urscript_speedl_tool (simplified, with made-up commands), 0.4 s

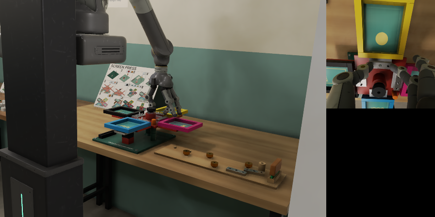R -2 346 1488, 0 100 -1, 84 0 -55, 44, tips 0 -32 176, 30 95 176, 0 35 178, -30 105 172. Base. Camera 1267, 1 22 97, 100 -5 0

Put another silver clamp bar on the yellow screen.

speedl(in_tool([0.000, 0.000, 0.000, 0.00, 0.00, 0.00]), a=5)
rq_move(162)
set_thumb([0.000, -0.051, 0.007])
set_index([0.000, 0.061, -0.038])
set_middle([0.000, 0.052, 0.012])
set_ring([0.000, 0.026, -0.022])
set_base([0.000, 0.000, 0.000])
